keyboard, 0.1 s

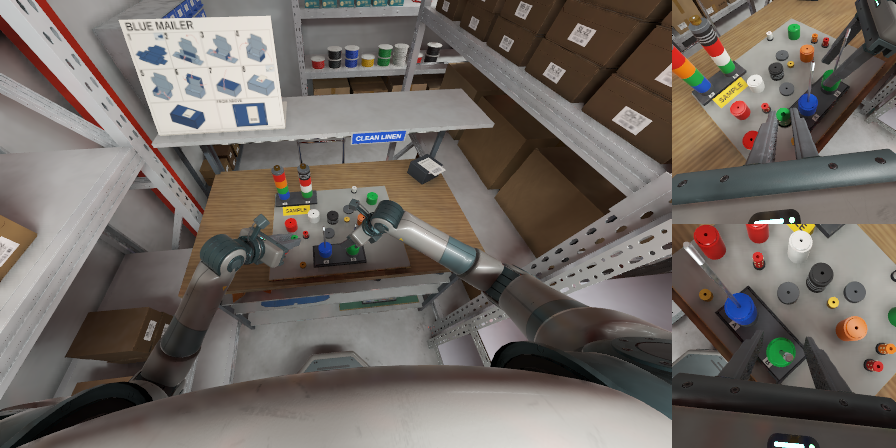R 54 698 437, -31 90 30, 70 0 72, 66. L -136 608 377, 39 71 59, 83 0 -56, 21. Base. Head -5 54. Camera 798, 0 81 59, 100 0 0

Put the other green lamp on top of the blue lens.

R> a5 r11 w16 i1 e1 L> d13 r13 w4 e2 x6
